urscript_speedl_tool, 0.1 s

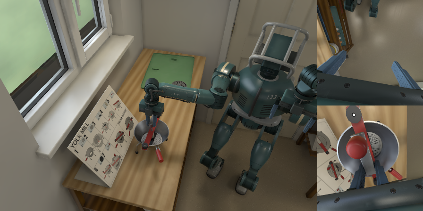R -33 872 782, -2 99 -17, 95 -4 -32, 23. L 484 653 595, 0 100 0, 82 0 -57, 110. Base. Camera 1054, 0 69 72, 100 0 0

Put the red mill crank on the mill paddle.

speedl(in_tool([0.011, -0.003, 0.042, 0.00, 0.00, 0.00]), a=5) # right
rq_move(254) # right
speedl(in_tool([0.000, 0.000, 0.000, 0.00, 0.00, 0.00]), a=5) # left
rq_move(0) # left
set_base([0.000, 0.000, 0.00])
